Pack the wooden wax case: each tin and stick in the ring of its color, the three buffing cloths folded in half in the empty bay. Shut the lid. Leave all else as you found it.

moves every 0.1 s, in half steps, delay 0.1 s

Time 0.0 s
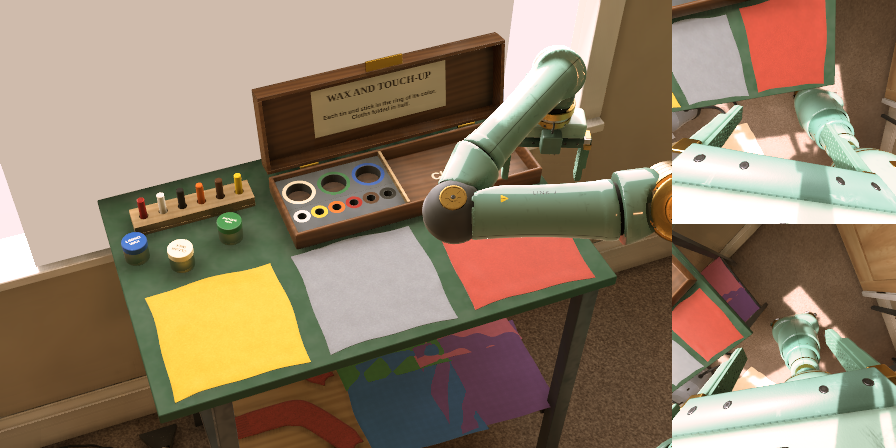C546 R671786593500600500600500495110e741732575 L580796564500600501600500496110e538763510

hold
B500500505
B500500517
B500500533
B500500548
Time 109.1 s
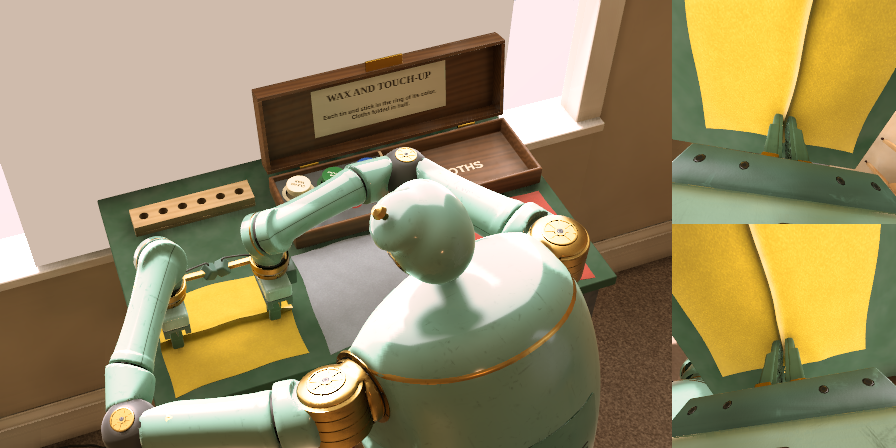C546 R464870549500600500465500594005e524816588 L420868532500600500535500406006e416832462

L501502498500500500495
hold
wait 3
R503494499 L501494498
R503484499 L501484498
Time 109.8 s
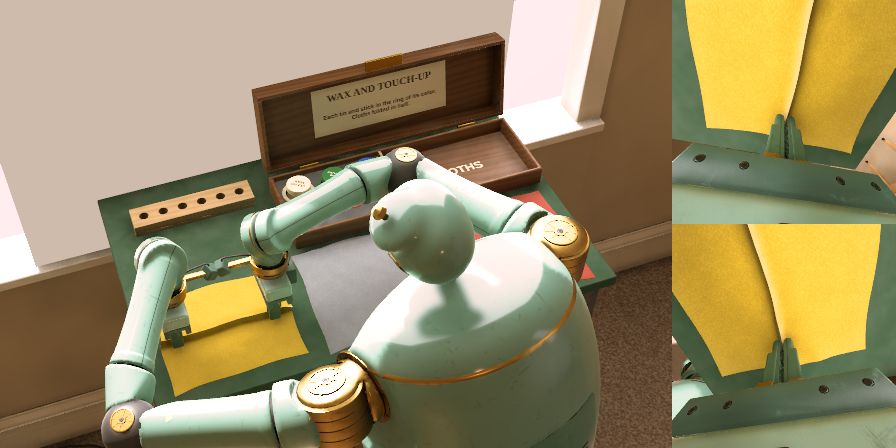C546 R463870549500600500465500594002e524816588 L420868532500600501535501406002e416832462

R500472500 L500472500
R500464500 L500464500
R503460499 L500460500
R503456499 L501456498
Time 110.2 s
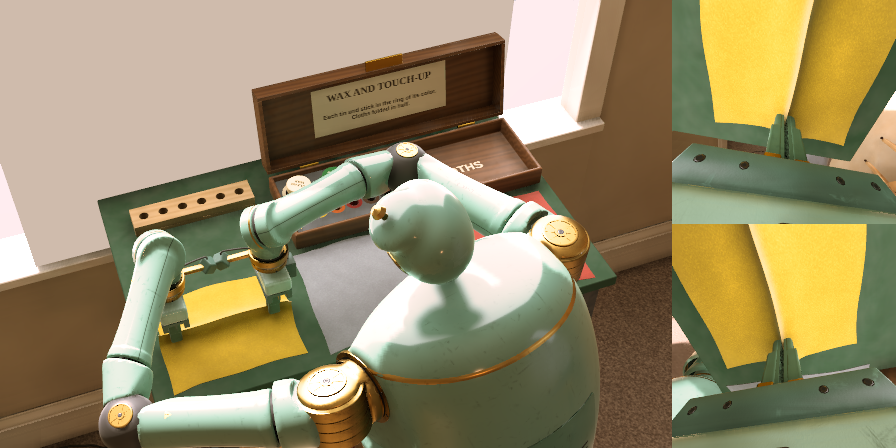C546 R463865549500600500465500594002e524813588 L420863532500600501535501406002e415828463

R503454499502500501500 L503454499
R503454499504500501500 L501454498503500503500
R503450499510500503500 L500448500509500505500
R501444498515500505500e499456483 L500444500515500505500
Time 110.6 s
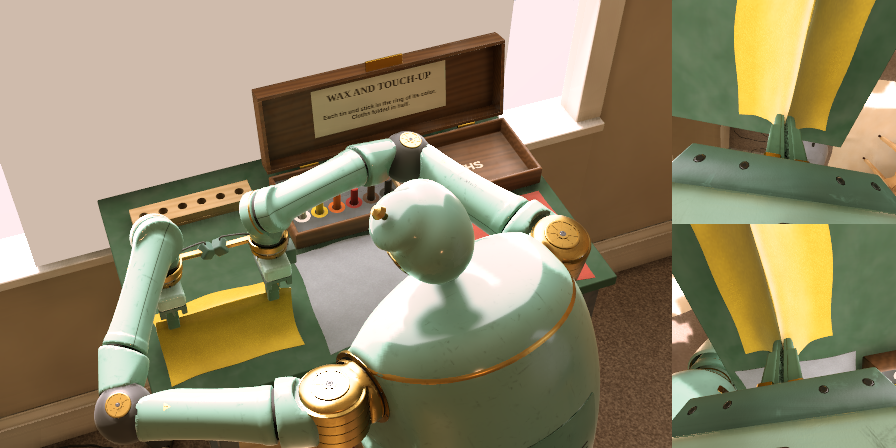C546 R464855549499600501466499594002e525805587 L420853532499600502535502406002e415822463

R501438498519500506500e500452479 L500438500517500506500e500488487
R502438501519500506500 L501438498519500506500e501486485
R502440501519500506500 L500438500518500508500e501484485
R503442499519500506500 L500440500516500507500
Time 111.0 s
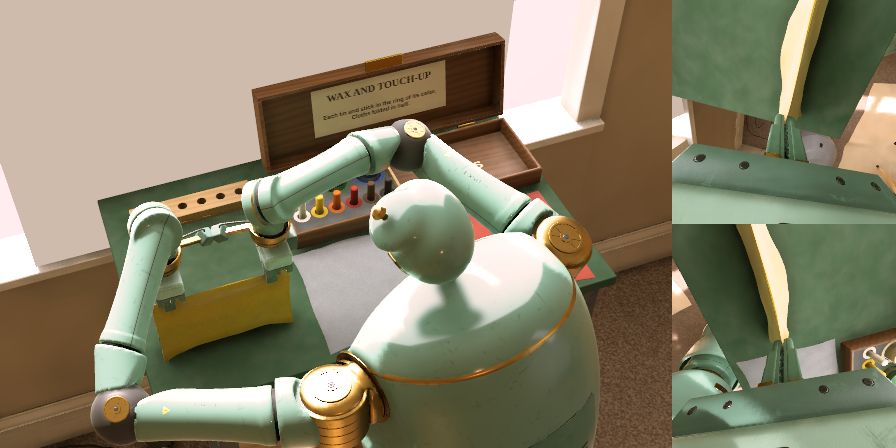C546 R463842549495599514466485593002e525794583 L420840532495599514534515407002e415818460

R503446499517500506500 L500446500515500505500
R502454501515500505500 L500454500515500505500
R503462499511500504500 L500462500513500506500
R503468499510500503500 L501468498509500505500
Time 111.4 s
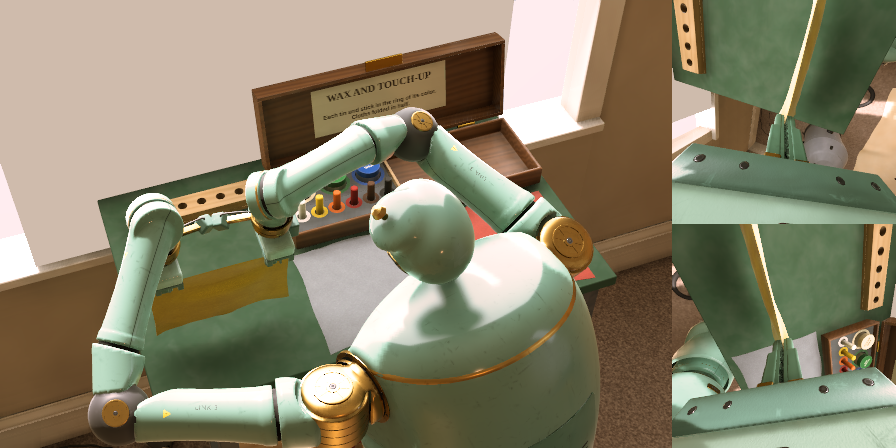C546 R464830549490596526467472590002e526784578 L420828532491596526533528410002e415814458

R500476500508500502500 L500476500506500502500
R500484500506500502500 L500482500506500502500
R502490501
hold
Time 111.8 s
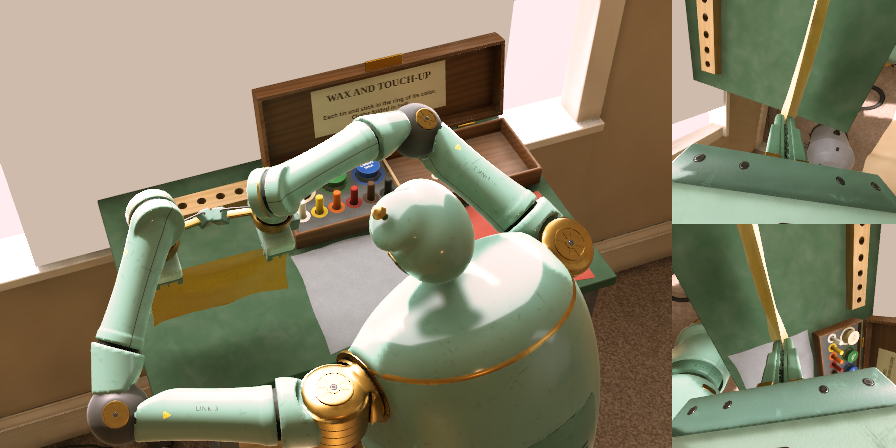C546 R463825549488594532467466588002e527780575 L420823532489594532533534412002e415813457

hold
hold
L501498498
hold
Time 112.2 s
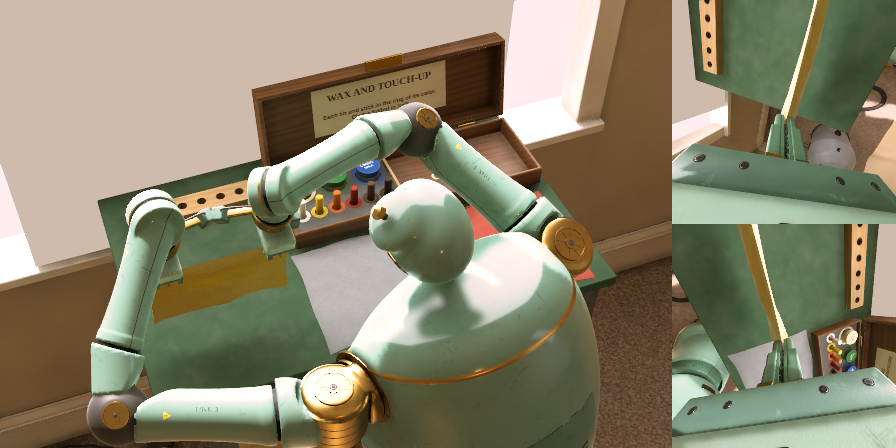C546 R464824549488594532467466588002e528780575 L420823532488594532533534412002e415813456

B499495494
B497483481
B494470464
B491459450
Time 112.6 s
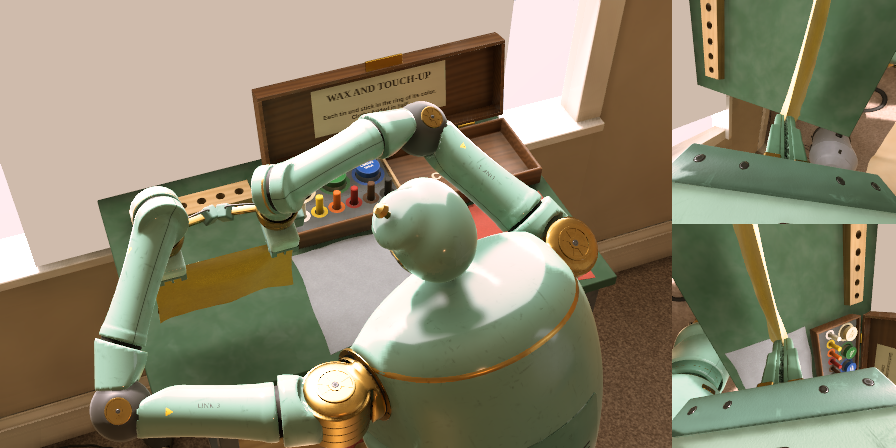C546 R467825552490594533469466589002e533780577 L423823537490594533530535411002e418813462

B489451440
B489449437
B489450439
B490455446
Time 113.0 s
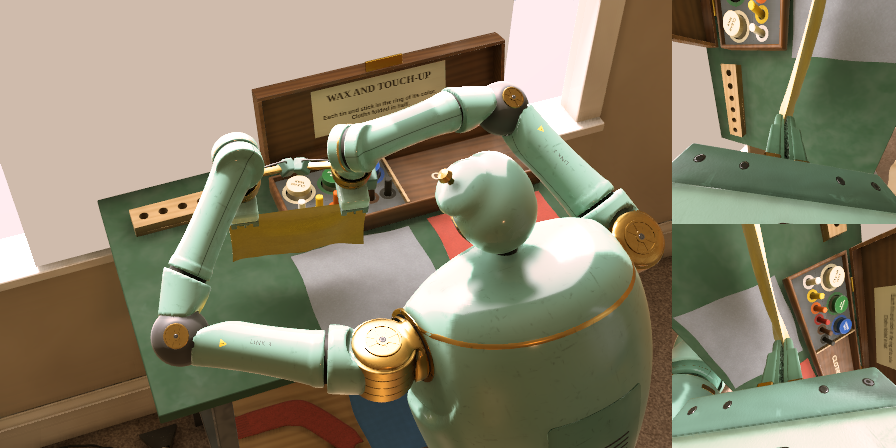C546 R503824577495594534485466593002e570780590 L456823570495594534514534407002e437813496

B492464456
B496477471
hold
hold
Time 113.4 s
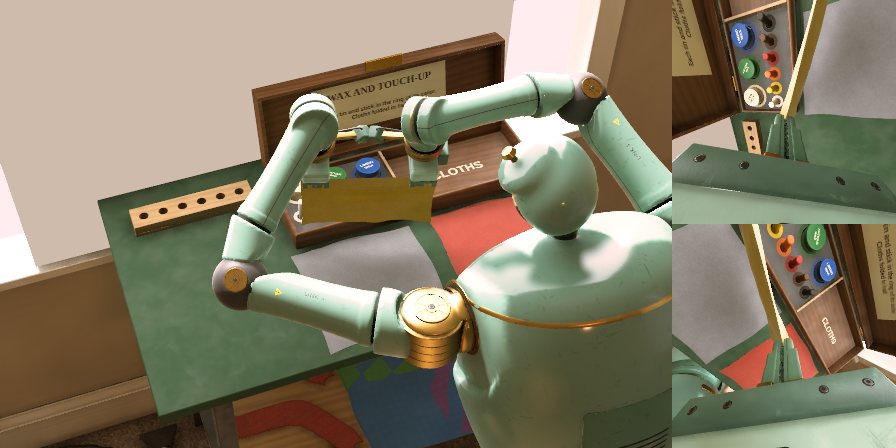C546 R532824591499594534498466594002e600780595 L485822590499594534502534406002e455813520

hold
hold
hold
hold
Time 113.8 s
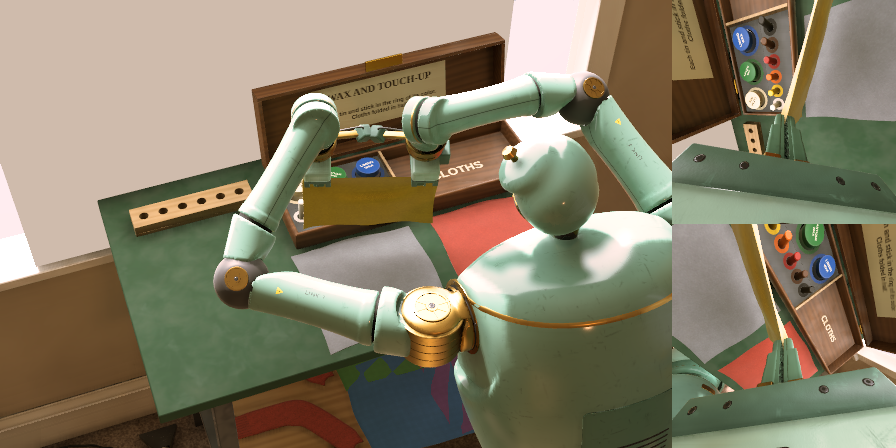C546 R532824592500594534498466594002e601780595 L485823590500594534502534406002e456813521

hold
hold
hold
hold
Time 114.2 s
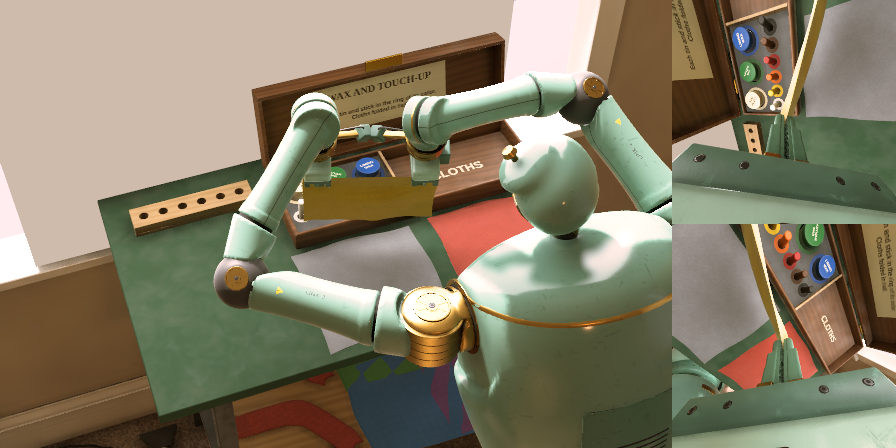C546 R531824592499594534498466594002e601780595 L485823590500594534502534406002e456813521

hold
hold
hold
hold
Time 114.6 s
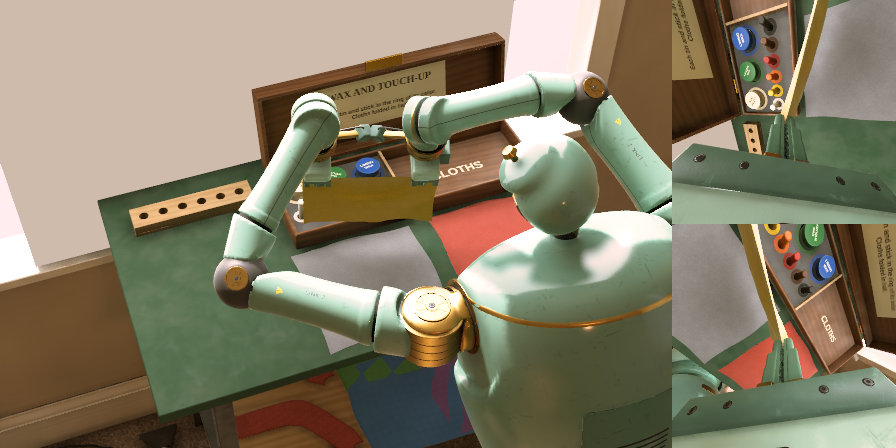C546 R531824592499594534498466594002e600780595 L485823590500594534502534406002e455813520

hold
hold
hold
hold
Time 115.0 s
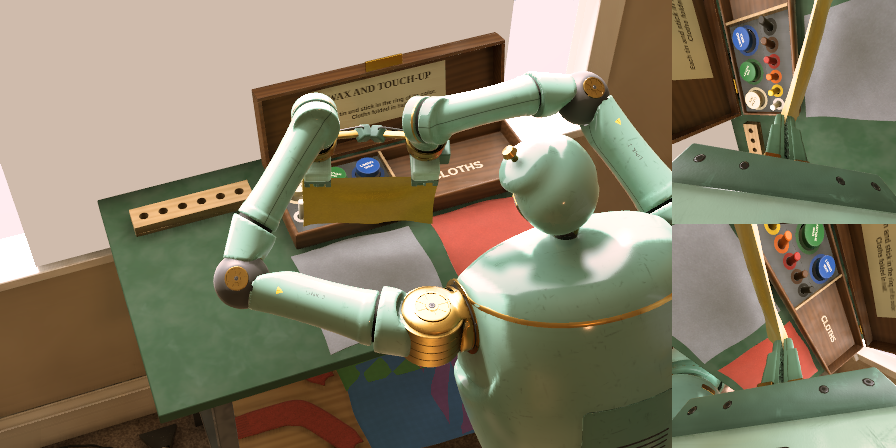C546 R531824592499594534498466594002e600780595 L485823590500594534502534406002e455813520

hold
hold
hold
hold
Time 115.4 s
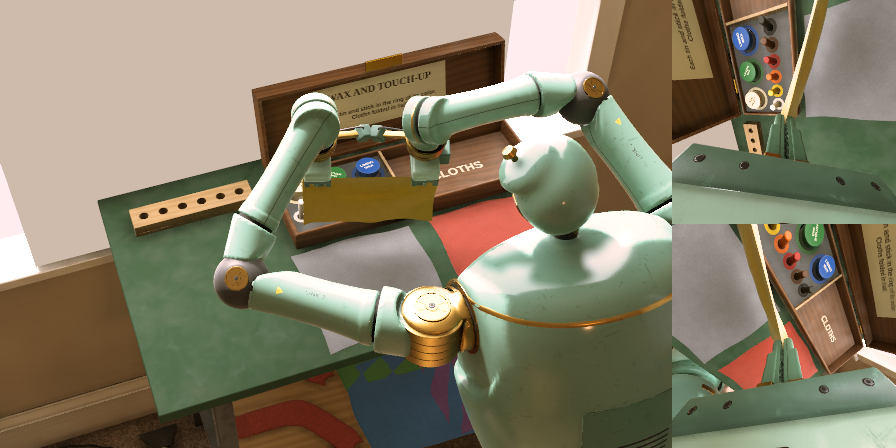C546 R531824592499594534498466594002e600780595 L485823590500594534502534406002e455813520

hold
hold
hold
hold
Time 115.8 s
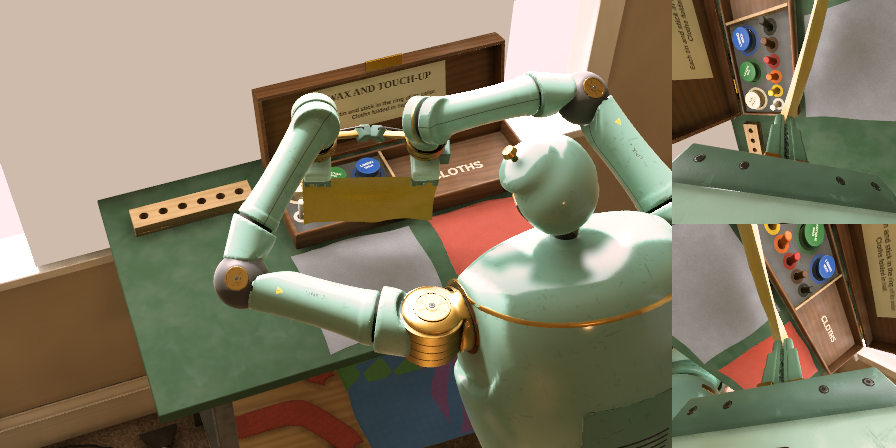C546 R531824592499594534498466594002e600780595 L485823590500594534502534406002e455813520

hold
hold
hold
hold
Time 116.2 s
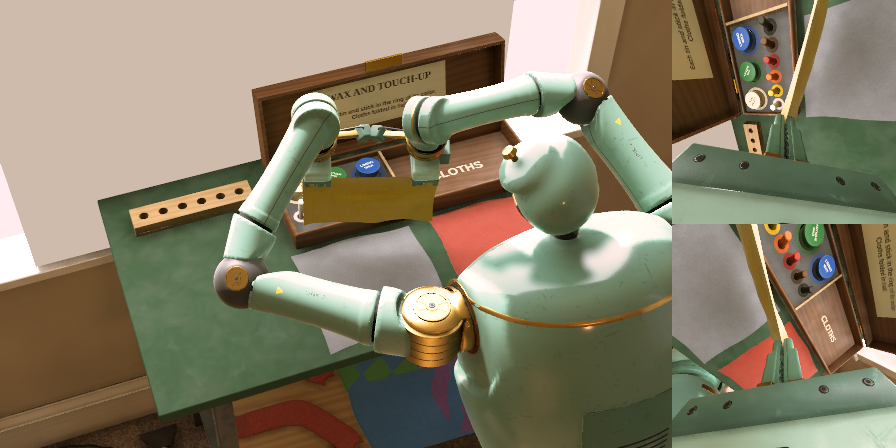C546 R531824592499594534498466594002e600780595 L485823590500594534502534406002e455813520

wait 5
R506498502 L506498502
R512498508500498500500 L511498504500498500500
R517498512 L516498507500496500500
R520498515500496500500 L522498509
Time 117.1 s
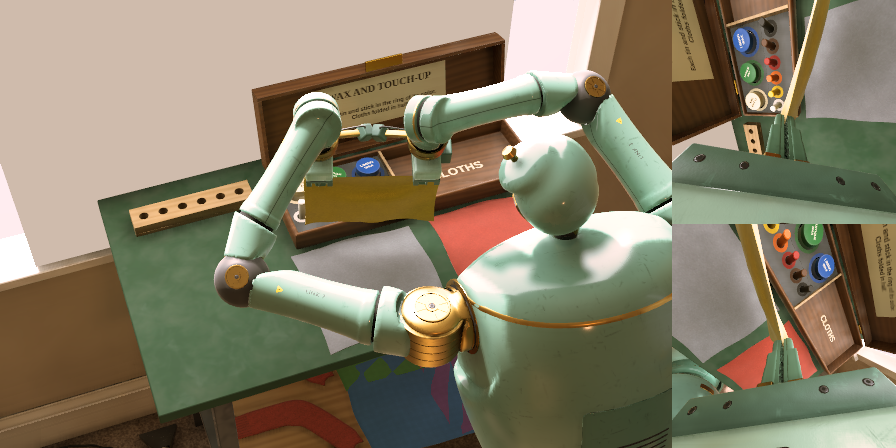C546 R532824592499594534498466594002e602780596 L486823591500594534502534406002e456812521

R525498519503496499500 L526498511502496501500
R531498523503496499500 L531498514502494501500
R536498526500494500500 L537498516502494501500
R540498532500492500500 L542498520500494500500
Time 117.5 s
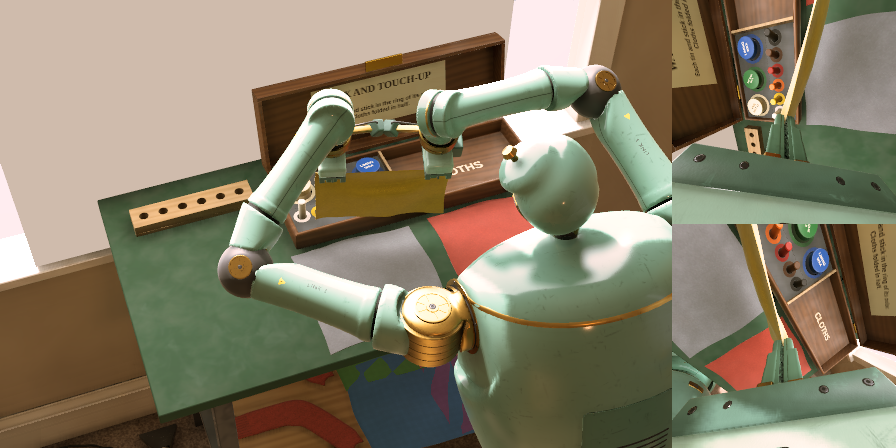C546 R538824597498594535495465593002e607780600 L491822594498594535506535406002e457811526

R545498536500492500500 L547496524500492500500
R546498538500492500500 L549498524502492501500
R552496542503492499500e555518533 L555498524502492501500
R555496545503490499500 L558496527502490501500
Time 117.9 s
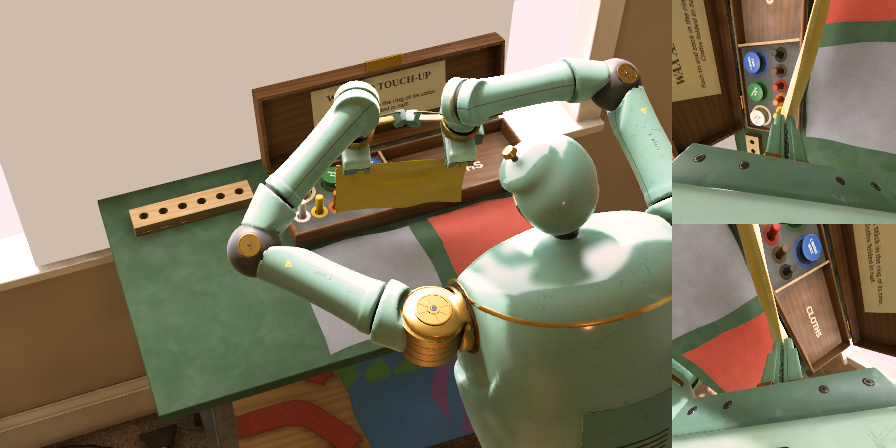C546 R547824605495594535489465593002e618782607 L501822599496594535511535407002e461807534

R557498544502490501500 L560496528502490501500e533484553
R557498546502490501500 L558498527502490501500
R558498548501490498500 L560498530502490501500
R557496546501490498500 L560496530504490501500
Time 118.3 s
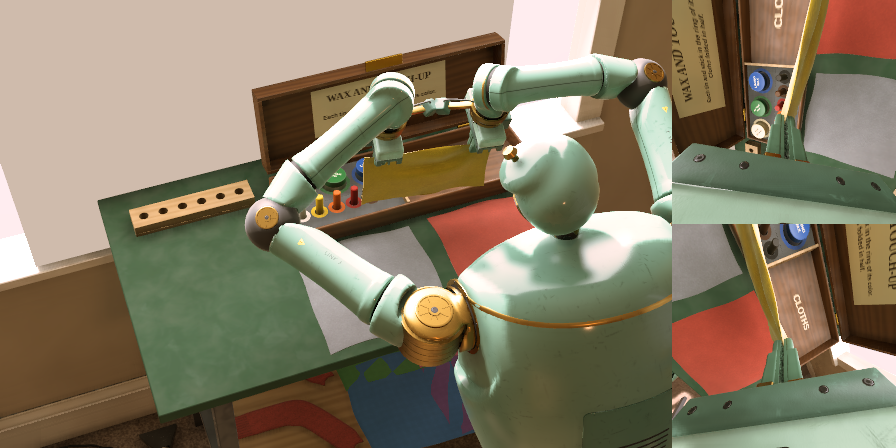C546 R560824615492593535481464591002e632787614 L514822605493593535518536408002e468803545

R552496546502490501500 L553498530504490499500
R545498550502490501500 L548500534503490499500
R536502552503492499500 L536500539502490501500
R528502551503494499500e526536511 L527502538502490501500
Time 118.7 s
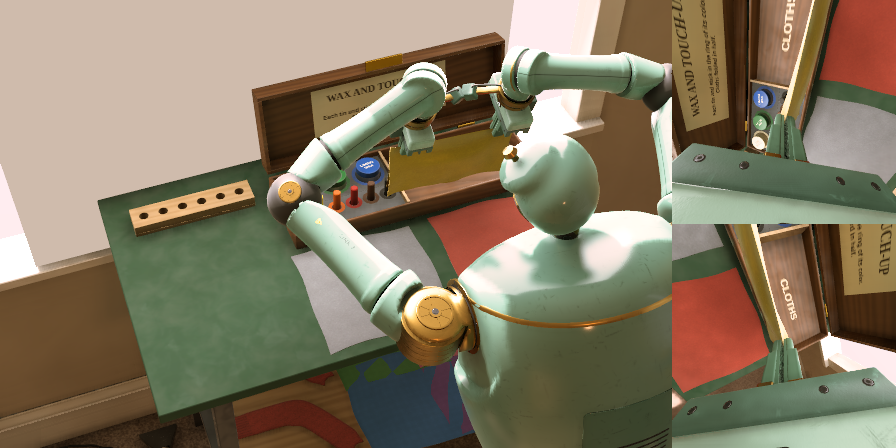C546 R571823626489593535474463589002e645793617 L526822612490593535525537411002e477798554

R520502549504494501500 L520502540
R512502548 L512504542504498501500
R505502550 L505504544
R500504552504500499500 L500504546504498501500e525524525
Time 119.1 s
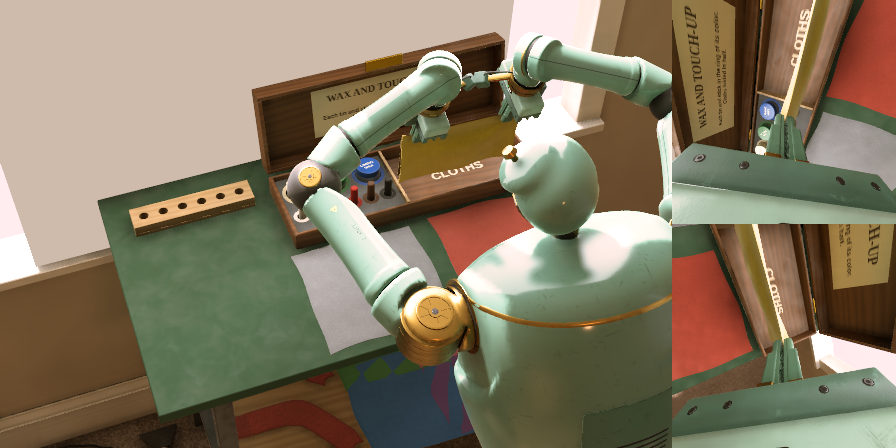C546 R576824637488593536471462588002e650800619 L531823622488593536530538412002e485798561

R497506556504498501500 L496506551
R492508556504498501500 L493508554504500501500
R490508556 L488508555504500501500
R488506555504498501500 L486508554504498501500
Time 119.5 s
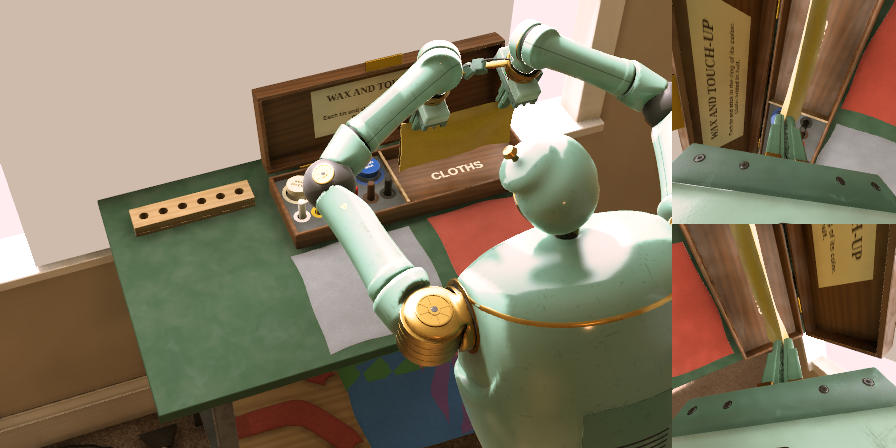C546 R575826649487592537470461587002e647806620 L531824633487592537530539413002e491803566

R488506551 L488506549504498501500
R490504545504500501500 L488506542
R490502537504500501500 L490506537504500501500
R491502533504500501500 L491504533504498501500
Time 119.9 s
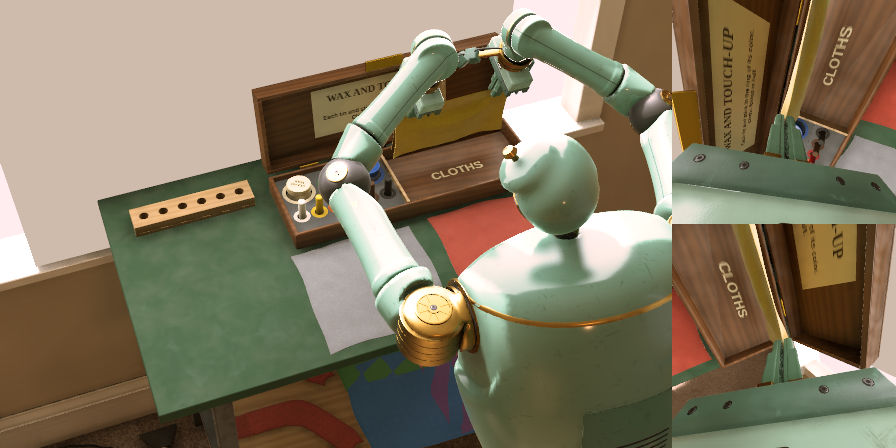C546 R573828661487592538469460586002e642810621 L529826644486592538531540414002e498806571

R493502527e484520499 L491502527
R495502522504498501500e487516500 L493502521502500501500
R495500515 L495502515
R497498510 L497500510502500501500
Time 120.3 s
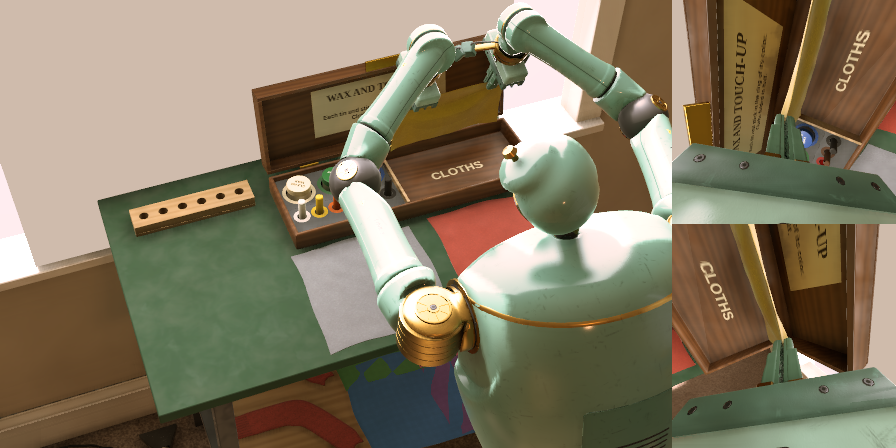C546 R572829667486591539468458585002e638813621 L528827651486591539531541415002e502807573

R499498504 L499498504
hold
hold
hold
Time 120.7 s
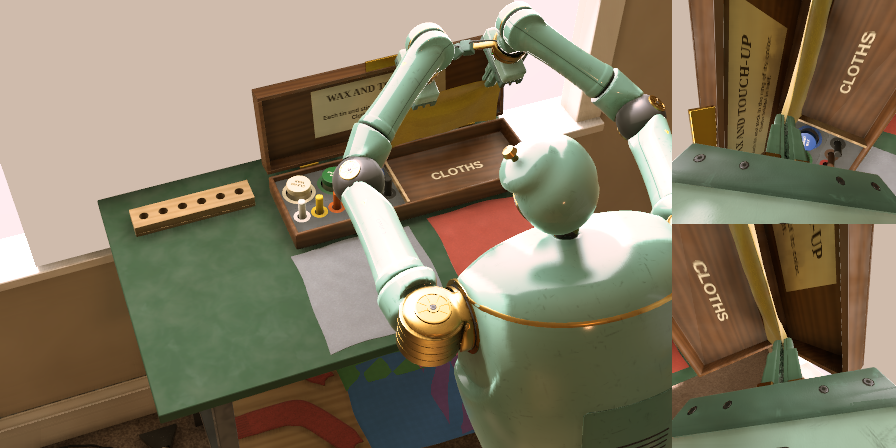C546 R571829669486591540468458585002e637813621 L527827652485591539531542415002e503808573

hold
hold
R501498498499500502500
hold
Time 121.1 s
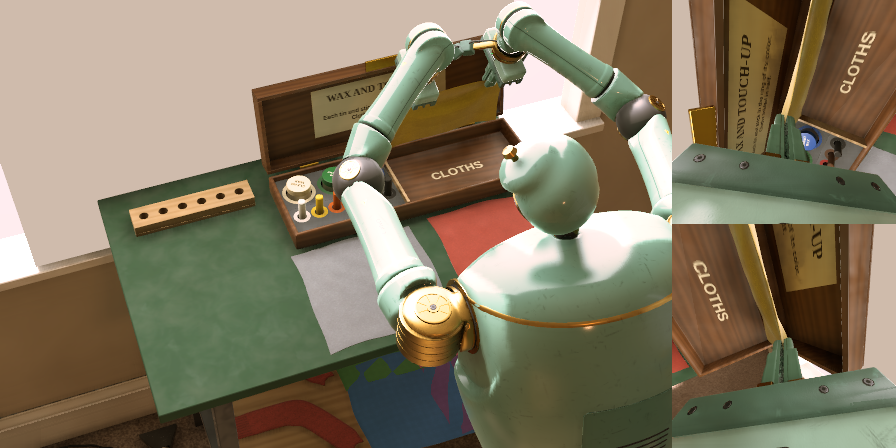C546 R571829669486591540468458585002e637813621 L527827652485591539531542415002e503808573

R503500497 L499500496
R504504493 L500504494
R504508489 L503508490
R507512485 L504512487
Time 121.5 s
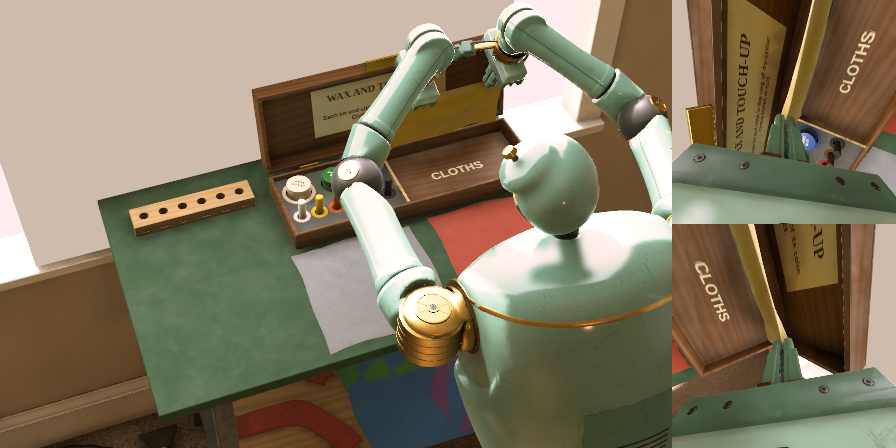C546 R571830668485591540469458585002e639814621 L527828652485591540531542415002e502808573

R507516485 L504518487
R503524490 L502524492
R501528496 L501528498
R500530500 L500530500
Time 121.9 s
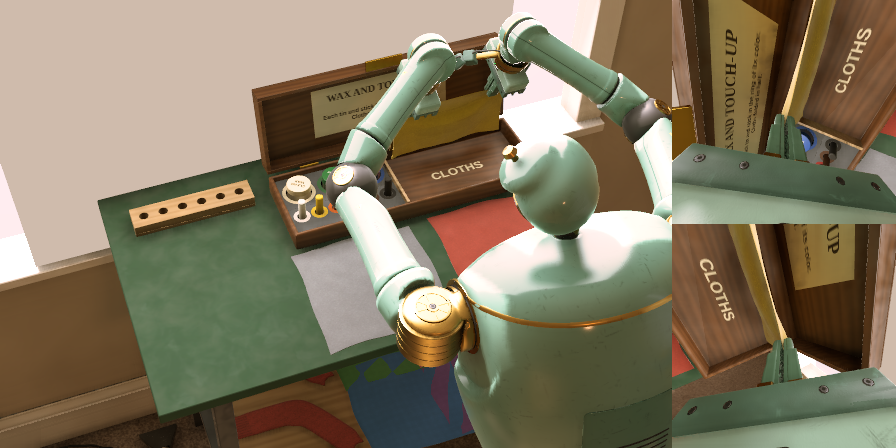C546 R572834666485591540469458585002e641816621 L528832650485591540531542415002e500811572

R501530498 L501530496
R502528492 L502528492
R506526487 L504524487
R509520480 L507522479
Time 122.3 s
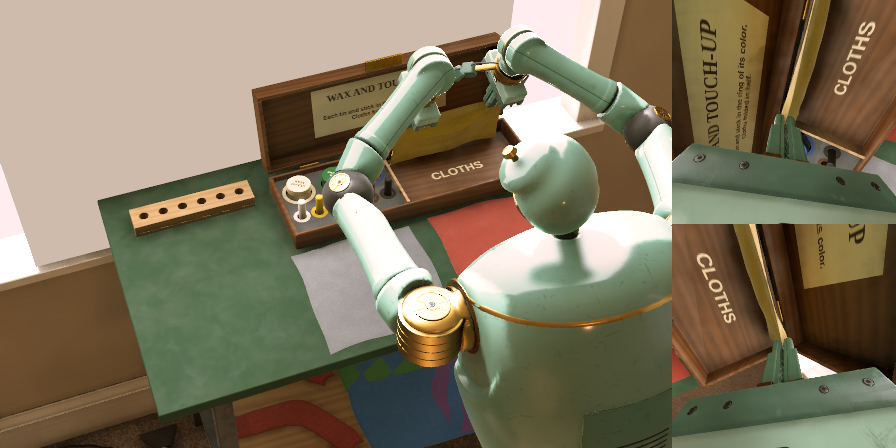C546 R572841665485591540469458585002e643821621 L528839649485591540531542415002e498815572

R511520474 L509520473
R511522472499500497500 L509520471498500499500
R511522474 L511524472
R511524474496500499500 L509526471496500499500
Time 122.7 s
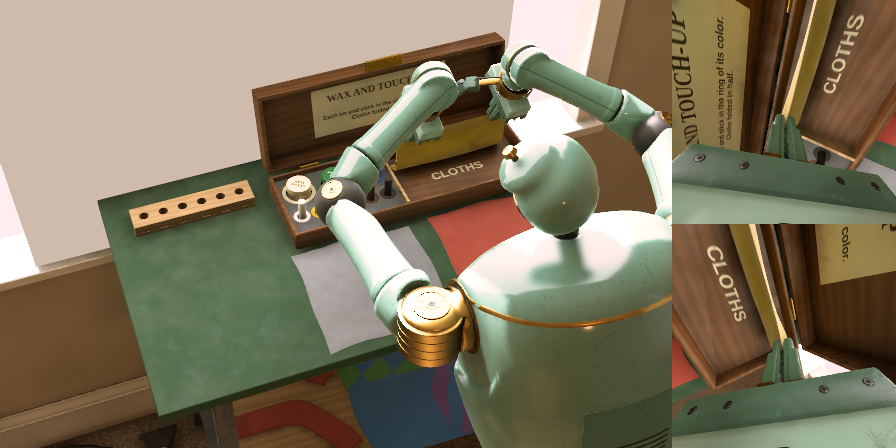C546 R574846660485591540468458585002e647824621 L530844644485591540531542415002e495818570

R511526474496500499500 L509526471
R511526472496500499500 L509526473496500499500
R511526474496500499500 L509526473496500499500e493518496
R510526476496500499500 L510526476496500499500
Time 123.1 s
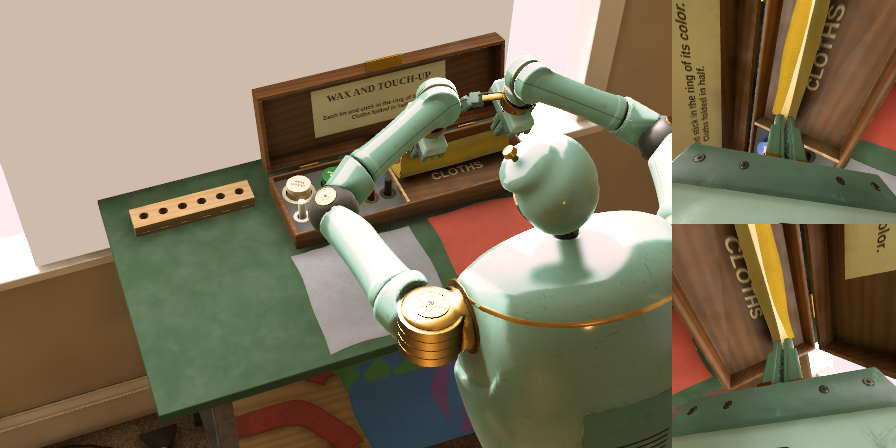C546 R576852655486592538468460586002e651826621 L532850639486592538532540414002e492821568

R509526478497500497500 L507524477496500499500
R509526478495500496500 L507526477494500498500
R509526480494500498500 L507526479
R508526482496500499500 L507526479496500499500
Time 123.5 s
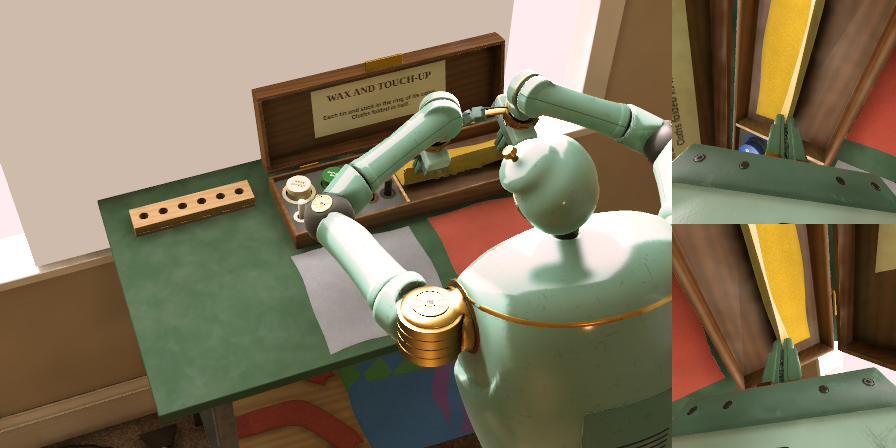C546 R578858650487593535468463587002e654829620 L534856634487593535532537413002e490825567

R506522481496500499500e506518496 L506524481494500498500
R506520483496500499500 L506520483
R507518485496500499500 L505516485496498499500
R506518487497500497500 L504516487496498499500
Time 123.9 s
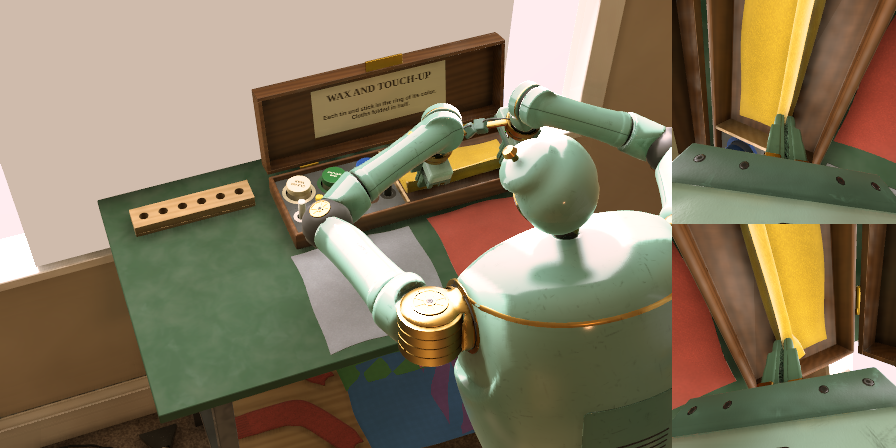C546 R580863646488594532467466588002e655832619 L535862630488594532532534412002e489828566

R506514489497500497500 L504516489496500499500
R502510492496500499500 L503512490496500499500
R504512495 L502514492496500499500
hold
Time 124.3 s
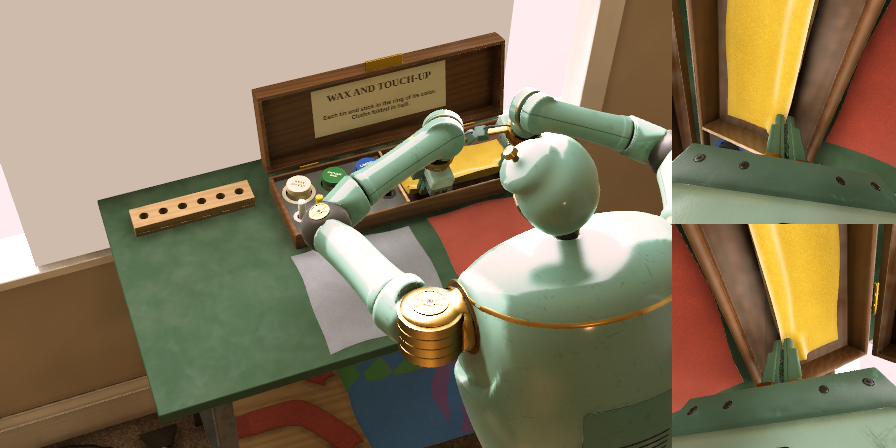C546 R581866643489595529467469589002e656834619 L536865627489595530533532411002e489829566

R501498498
hold
hold
R500498500500500500515 L500498500500500500514
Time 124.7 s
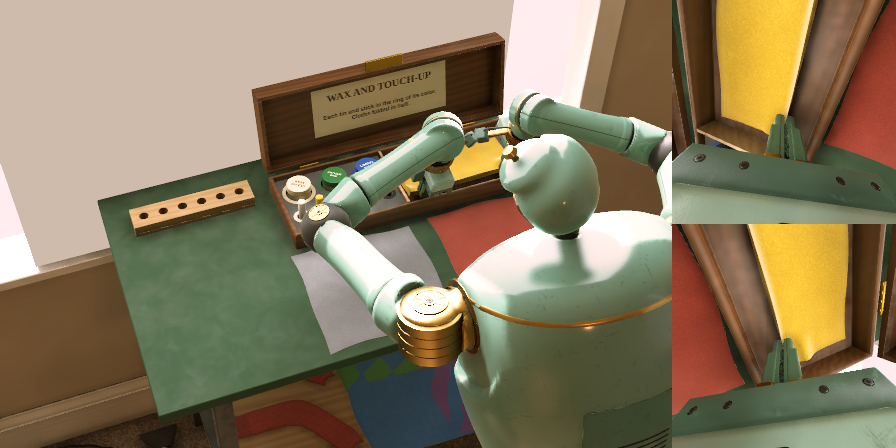C546 R581867643489595529467469589002e656834619 L536866627489595529533531411002e489829565

R501498498500500500510 L500498500500500500510
R501498498
hold
hold
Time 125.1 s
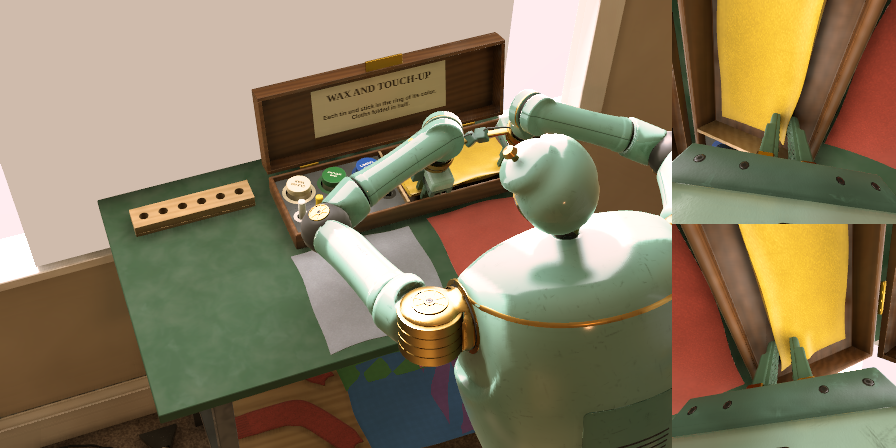C546 R581867643489595529467469589017e656834619 L536865627489595529533531411012e489829565

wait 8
L503500499
hold
hold
R504492495 L504492495
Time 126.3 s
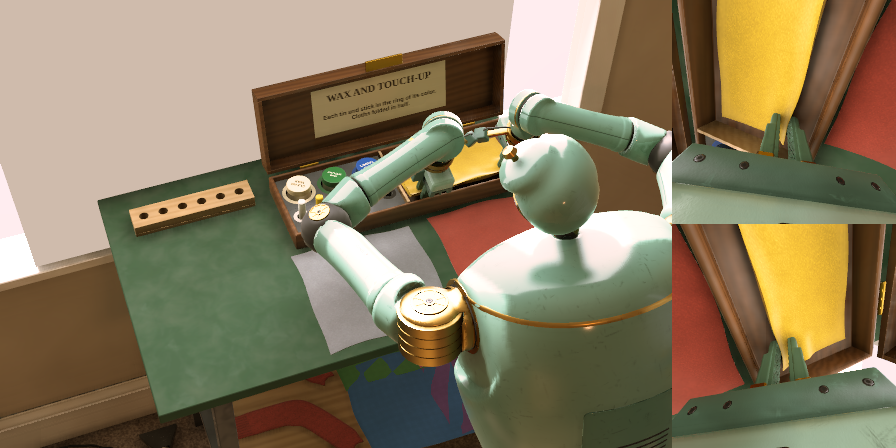C546 R581867643489595529467469589012e656834619 L536865627489595529533531411012e489829566

R505484491 L505486491
R504478489 L504478489
R504476487 L502474486
R504468489 L502468488
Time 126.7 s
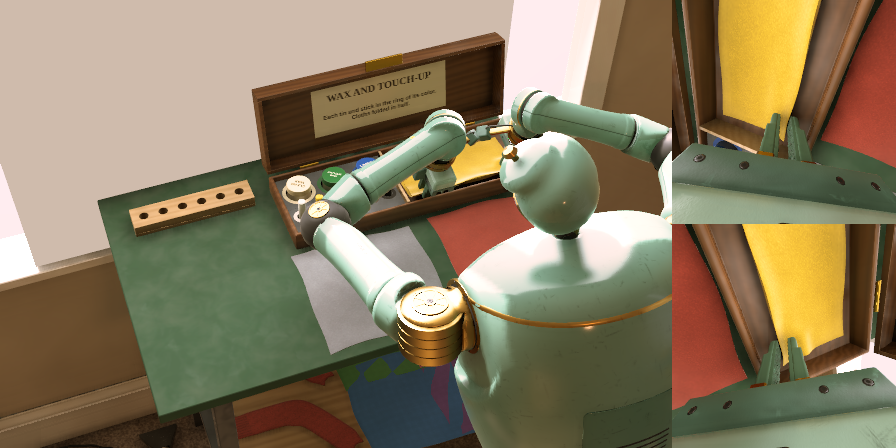C546 R581864642489595529467469589012e657832619 L537863626489595529533531411012e488827566

R502460488500500500503 L502462488500500500503
R499458479497500497500 L498456480496500499500
R495456469495500496508 L493456470494500498505
R488456458492500498500 L486458460492500498500e480464485
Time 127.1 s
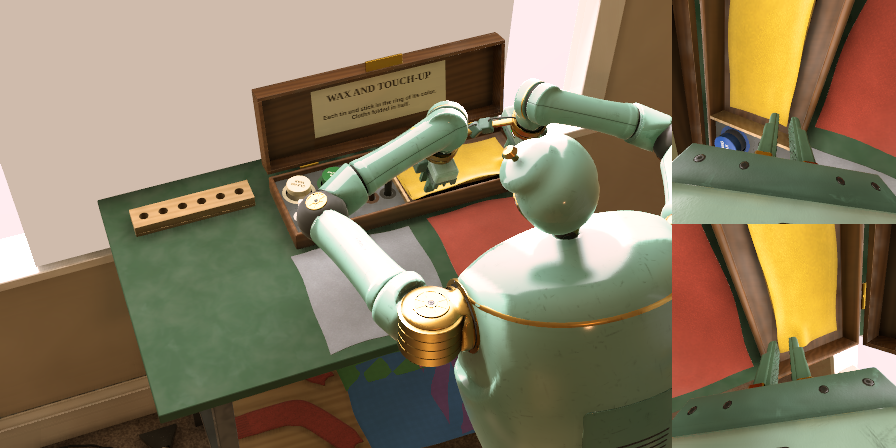C546 R582857639490595528467470589015e657825620 L537855622490595528533530411015e487820565

R481460450490500497505 L481460450490500497506e473466479
R469476441489500496500 L468474443489500496500e462474469
R458490436490500497505 L457490438490500497505e453484457
R450500433492500498500 L448500433490498497500e448496447
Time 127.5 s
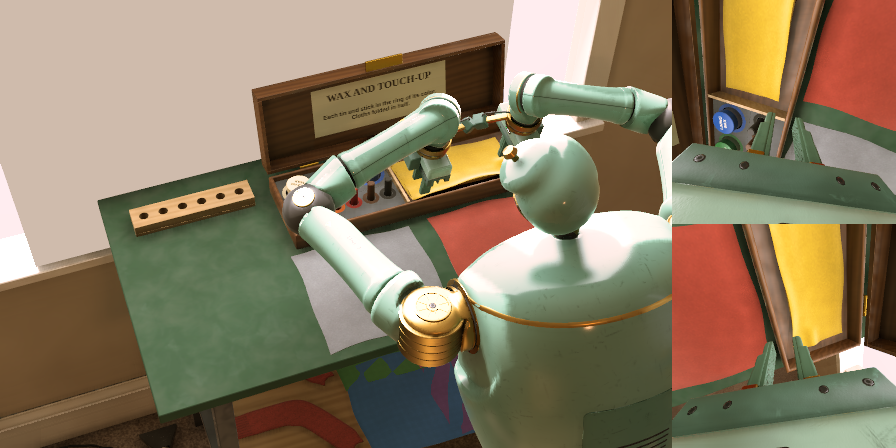C546 R577849628492597522466477591025e651815621 L533847612492597523533524409025e480813560

R445504430492500498506 L445506430490500497505
R443508429490500497500 L443510429490500497500
R445508431490500497505e429494492 L443510429490500497506
R445508430490498497500 L441508428490500497500
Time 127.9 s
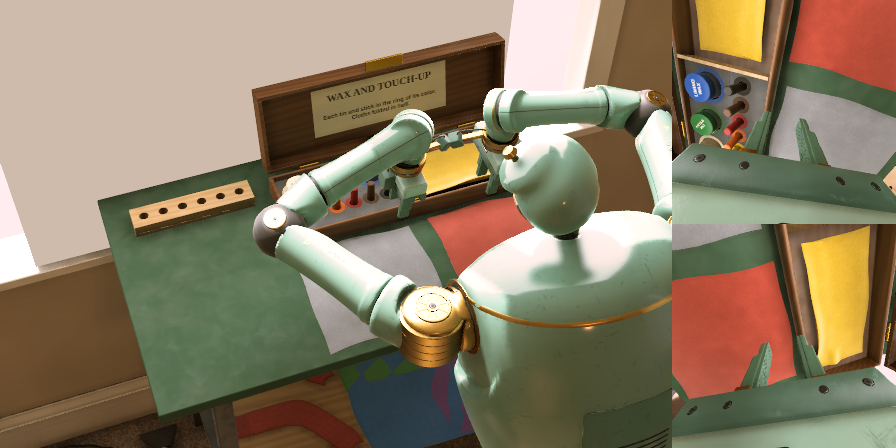C546 R565850613494598516466483593036e637810621 L521848597494598517534518408035e468813547

R445508430492498498505 L443508429490500497505
R444508427492500498500 L441508428489500496500
R443508429490500497506 L441510428489500496505
R445508430490500499500e429502473 L443510429490500499500
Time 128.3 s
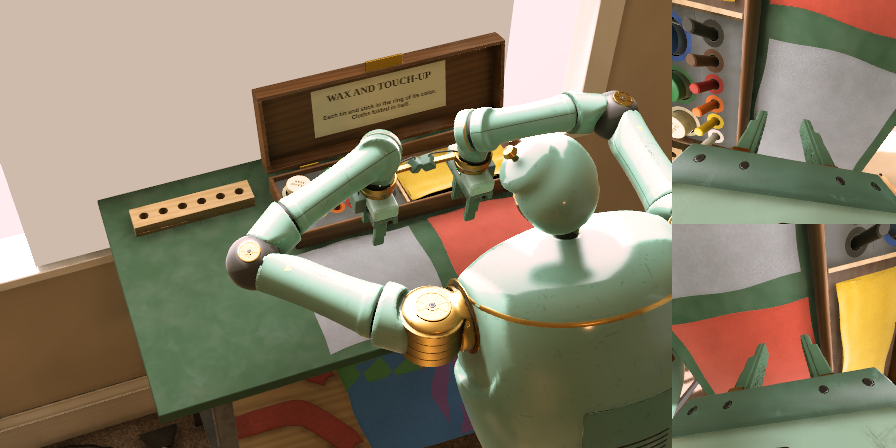C546 R552852598497599510465490593046e621808617 L508850582497599511534511407046e458814529

R445508430492500499505e432508471 L443508429490500499506
R446508432492500498500e435510468 L445508431490500497500
R449508437492500498503 L447510436492500498500
R460514449494500500500 L458514448492500498500
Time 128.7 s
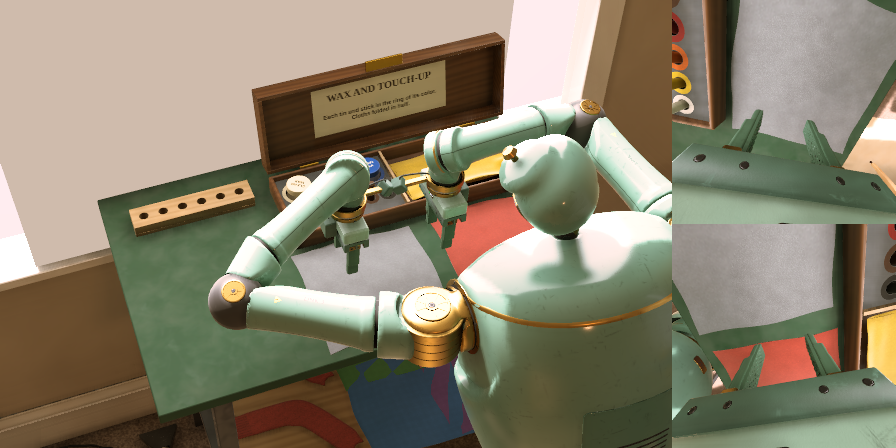C546 R540854583499600504465496594057e605809610 L495852567499600504534504406057e453816510

R472522463496500501500 L471522461
R483532480 L484532478
R492540491 L493540489497500501505
R497540495 L497540495
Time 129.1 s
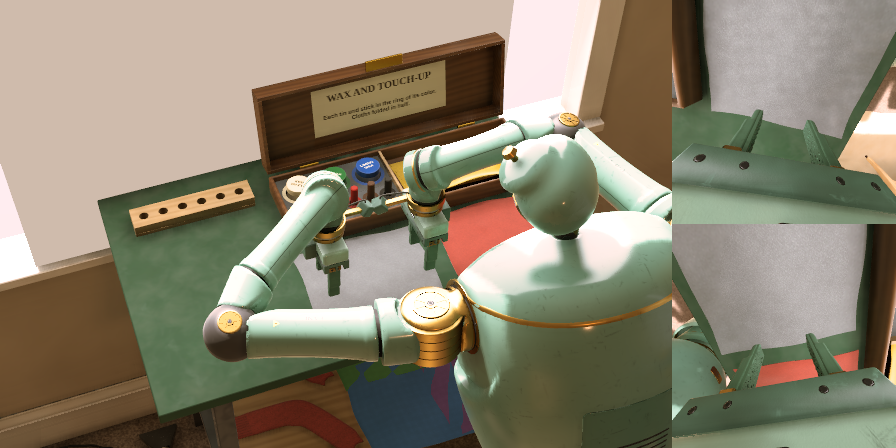C546 R533859574500600500466500594060e597812606 L488857558500600501534501406057e453818497

R501536498 L500534500500500500497
R502526501 L500526500
R502516501 L501518498
R501512498 L501512498
